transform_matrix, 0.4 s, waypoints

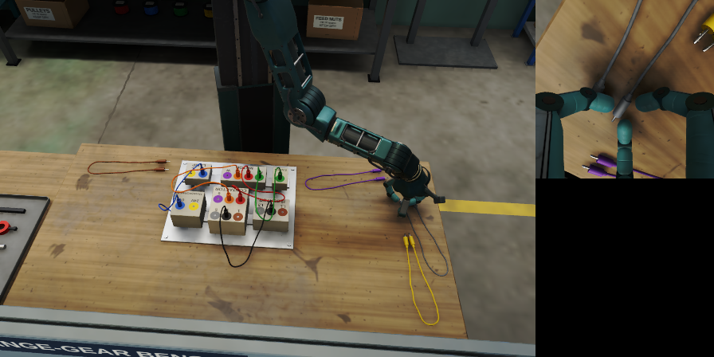R 305 374 844, 0 2 -100, 3 -100 -2, 29, tips 0 -22 136, 20 11 137, -20 11 136. Base. Camera 962 -138 1866, -63 11 -77, 17 99 0
matrix: 1.000 0.030 0.001 0.305 0.030 -0.999 0.023 0.374 0.001 -0.023 -1.000 0.844; gripper: 0.029; thumb: 0.000 -0.022 0.136; index: 0.020 0.011 0.137; middle: -0.020 0.011 0.136
base: 0.000 0.000 0.000

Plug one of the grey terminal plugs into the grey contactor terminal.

matrix: 0.999 0.038 -0.002 0.305 0.038 -0.999 -0.007 0.373 -0.002 0.007 -1.000 0.839; gripper: 0.024; thumb: 0.000 -0.019 0.138; index: 0.015 0.008 0.137; middle: -0.016 0.009 0.136
